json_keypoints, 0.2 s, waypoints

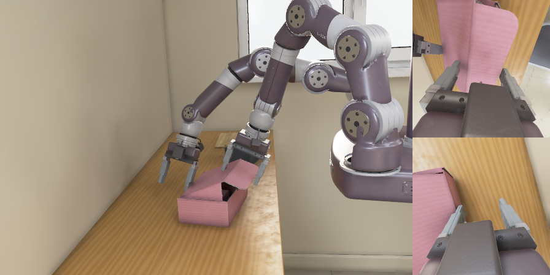R 623 17 83, 22 37 -90, 98 -7 21, 80. L 410 9 126, 38 1 -93, -93 0 -38, 94. Base. Camera 109 1171 554, 32 -91 -25, -95 -31 -6
{"right": {"points": [596.6, -26.9, 191.2, 574.1, 21.1, 72.5, 671.3, 13.9, 93.0]}, "left": {"points": [364.5, 8.0, 237.1, 356.9, 9.1, 104.5, 462.3, 8.7, 147.3]}, "base": [0.0, 0.0, 0.000]}

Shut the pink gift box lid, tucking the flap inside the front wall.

{"right": {"points": [596.6, -26.8, 191.0, 574.0, 21.1, 72.4, 671.2, 14.0, 92.9]}, "left": {"points": [372.0, 9.6, 238.7, 363.5, 9.8, 106.2, 469.2, 9.7, 148.3]}, "base": [0.0, -0.1, 0.000]}
